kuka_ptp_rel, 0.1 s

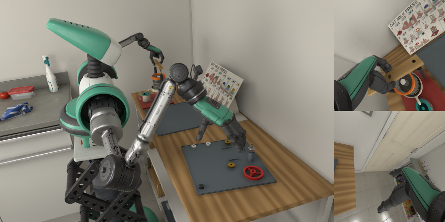R joints 2 73 56 110 58 -115 29, 334 -561 395, -1 0 -100, 77 -64 0, 96, tips 15 -12 123, 21 106 124, 4 106 125, -13 107 122, -28 104 102. L joints 56 93 -39 70 102 -66 -24, 450 649 276, 2 1 -100, -100 0 -2, 26, tips 15 -26 124, 24 -67 125, 7 -67 124, -10 -43 56, -22 -42 51. Torso joints 269. Base. Camera 50 -1147 816, 21 87 -44, 96 -27 -8

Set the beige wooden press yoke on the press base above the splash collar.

L: PTP_REL {A1 -0.53, A2 1.19, A3 -1.12, A4 0.93, A5 1.74, A6 1.90, A7 -0.21}
L: GRIP(11.7)
